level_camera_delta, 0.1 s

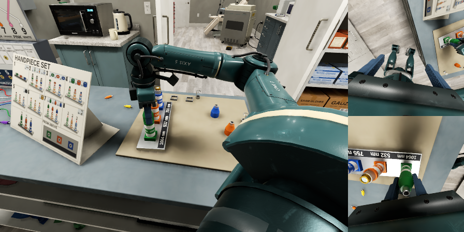R -85 332 421, 0 100 0, 22 0 -98, 35. L -241 53 129, 0 100 0, 68 0 73, 110. Base. Head -47 38. Camera 454, 0 62 79, 100 0 0

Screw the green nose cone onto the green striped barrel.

R500500501500555501490 L500500500 B500500500
